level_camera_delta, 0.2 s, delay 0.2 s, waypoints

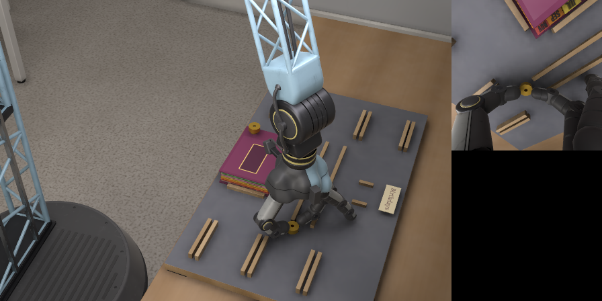R 121 967 849, 1 100 -1, 89 0 46, 18, tips 0 -23 158, 30 114 165, 0 18 160, -30 112 167. Camera 1002, -1 67 74, 100 1 0

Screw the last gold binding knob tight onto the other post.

R499479513500501500485t500502499i500497503m500498499r500499501
